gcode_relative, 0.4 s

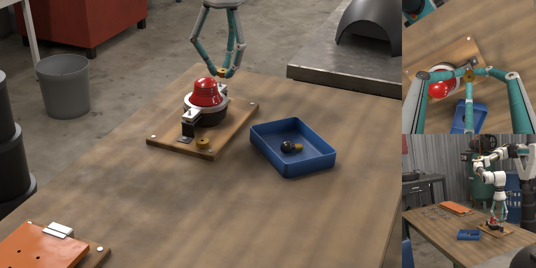R 504 188 98, 0 0 -100, 86 50 0, 19, tips 0 -15 199, 14 8 199, -15 9 199. Camera 892 -820 577, -34 79 -51, 92 39 -1

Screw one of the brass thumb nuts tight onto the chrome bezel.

G91 G1 X-0.4 Y-0.4 Z-2.1 A0.0 B-0.5 C0.5 S4.4
